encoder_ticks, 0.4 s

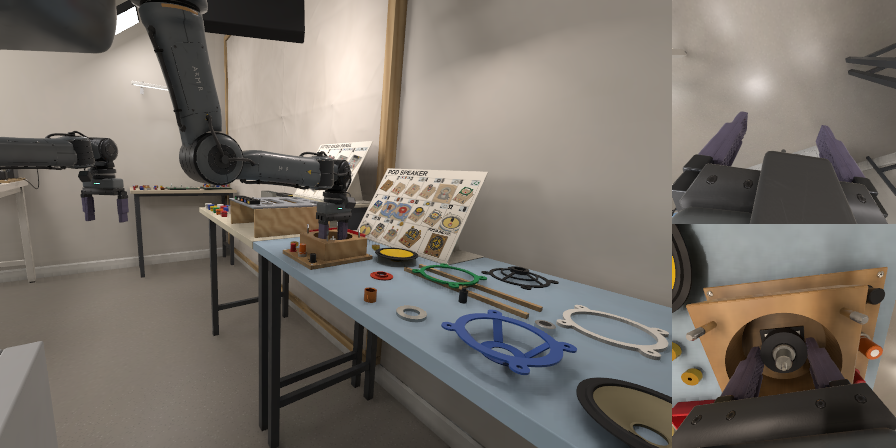R joints 6 5 44 85 -13 -92 -71, 366 -534 838, 0 0 -100, -64 77 0, 57. L joints 0 1 -11 99 4 -99 7, 428 180 874, 0 0 -100, 0 -100 0, 94. Torso joints 554. Camera -510 -545 1055, 98 0 -18, 1 -100 4
2112,2100,2549,3014,1906,1000,1237,57,2051,2055,1923,3172,2094,922,2128,94,554

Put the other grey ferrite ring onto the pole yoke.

2112,2100,2549,3014,1906,1001,1237,72,2051,2055,1922,3172,2094,922,2128,94,554
